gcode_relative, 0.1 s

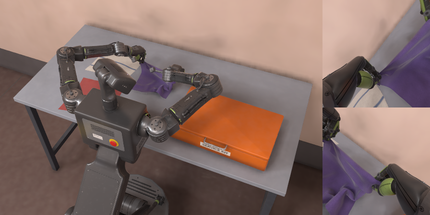R 563 -78 102, 26 6 -96, 96 4 27, 0, tips 14 42 124, 25 50 126, 3 45 125, -13 47 122, -28 49 110. L 623 158 101, 24 -5 -97, -87 43 -23, 0, tips 12 -41 124, 21 -44 124, 4 -55 127, -13 -47 122, -28 -49 109. Base. Camera -876 -674 1562, 61 29 -74, 41 -91 -2

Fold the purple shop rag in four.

T1 G91 G1 X9.0 Y0.8 Z-9.9 A0.2 B-0.8 C0.0 S0.4
T2 G91 G1 X8.9 Y-0.4 Z-9.8 A0.0 B-0.7 C-0.2 S0.0
